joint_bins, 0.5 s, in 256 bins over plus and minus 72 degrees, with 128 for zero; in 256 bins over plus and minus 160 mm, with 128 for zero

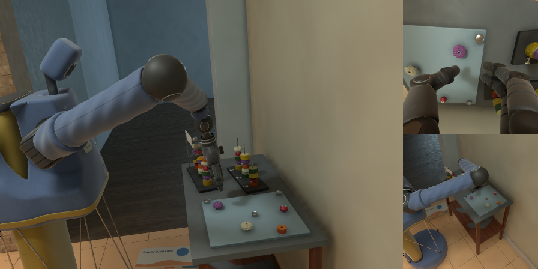R joints 119 31 -118 122 -66 6 88, 676 -112 114, 15 0 -99, -1 100 0, 48, tips 0 -36 177, 15 35 178, -15 35 178. Torso joints 613. Base. Camera 556 -1371 736, 5 95 -31, 99 -8 -9

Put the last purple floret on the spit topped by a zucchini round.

127 135 125 133 128 124 128 81 128 128 128 128 128 128 128 128 128 128 128 128 128
